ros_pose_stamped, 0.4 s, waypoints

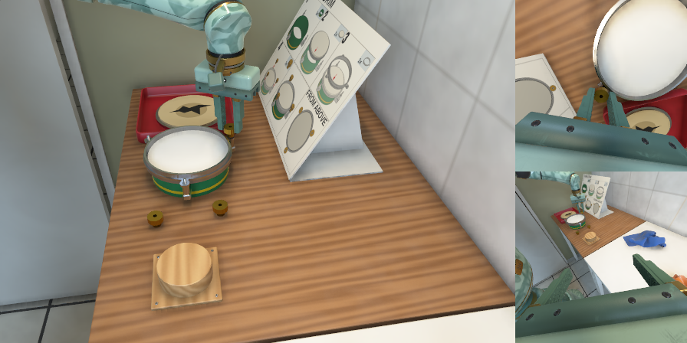R 361 -187 276, 35 81 -47, 94 -34 11, 110. L 504 547 81, 1 1 -100, -94 34 0, 24. Base. Camera 570 -142 504, -1 79 -62, 100 2 0
right_pose: {position: {x: 0.3608, y: -0.1867, z: 0.2759}, orientation: {x: -0.684, y: -0.516, z: -0.446, w: 0.257}}
right_gripper: {position: 0.1100}
left_pose: {position: {x: 0.5038, y: 0.5468, z: 0.0805}, orientation: {x: -0.573, y: 0.819, z: 0.002, w: 0.008}}
left_gripper: {position: 0.0242}
base: {forward: 0.0000, left: 0.0000, turn_left: 0.000}

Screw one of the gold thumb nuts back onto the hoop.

right_pose: {position: {x: 0.3607, y: -0.1866, z: 0.2760}, orientation: {x: -0.684, y: -0.516, z: -0.447, w: 0.256}}
left_pose: {position: {x: 0.5041, y: 0.5469, z: 0.0801}, orientation: {x: -0.573, y: 0.819, z: 0.002, w: 0.008}}
left_gripper: {position: 0.0362}
